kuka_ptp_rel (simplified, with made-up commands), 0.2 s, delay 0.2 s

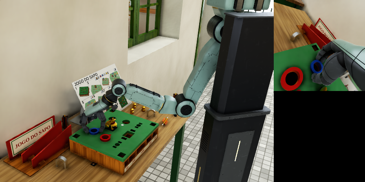R joints -77 13 100 -2 -75 4, 198 574 111, 0 1 -100, 28 96 1, 50, tips 19 20 148, 32 88 150, 9 89 150, -13 52 68. Torso joints 711. Base. Camera -943 705 857, 87 -27 -42, -28 -96 4

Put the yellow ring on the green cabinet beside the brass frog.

PTP_REL {A1 0.03, A2 0.45, A3 0.32, A4 0.18, A5 -0.77, A6 -0.31}
GRIP(58.7)
SET_thumb({thumb_x 0.9, thumb_y -0.4, thumb_z 0.1})
SET_index({index_x 0.0, index_y 1.8, index_z 0.0})
SET_ring({ring_x 0.0, ring_y -0.9, ring_z 4.2})
